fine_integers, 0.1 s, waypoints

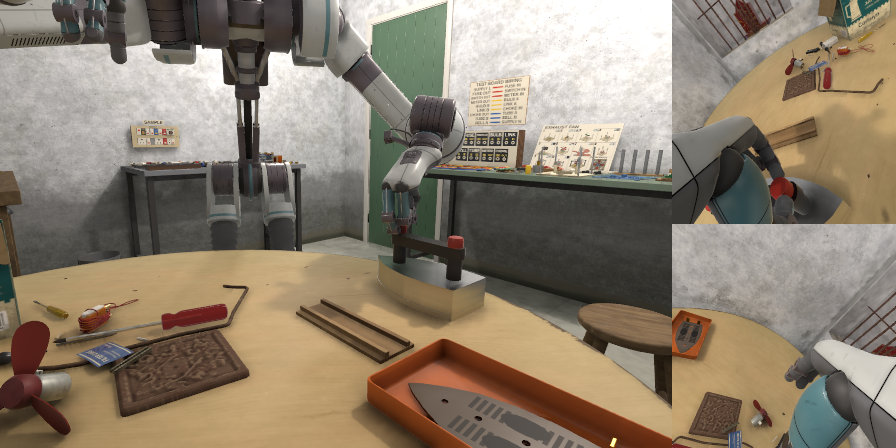R 613 -212 422, 0 0 -100, 100 0 0, 119, tips 21 -14 152, 30 130 154, 6 130 155. L 544 260 115, 0 3 -100, -71 70 2, 10, tips 25 -36 133, 26 -78 136, 9 -54 83. Base. Camera 1236 -54 291, -95 25 -21, 25 97 0
61273,-21161,42205,22194,22221,-48,11900,2128,-1357,15191,2995,12960,15360,574,13028,15451,54446,26012,11497,-12058,28905,411,976,2483,-3555,13312,2617,-7761,13565,901,-5380,8283,0,0,0

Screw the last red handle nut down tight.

61236,-21159,42313,22212,22217,-4,11900,2125,-1353,15192,2996,12954,15362,572,13023,15453,54565,25822,11485,-2331,31337,197,0,2476,-4015,13155,2728,-7082,13288,900,-5361,8015,18,15,4
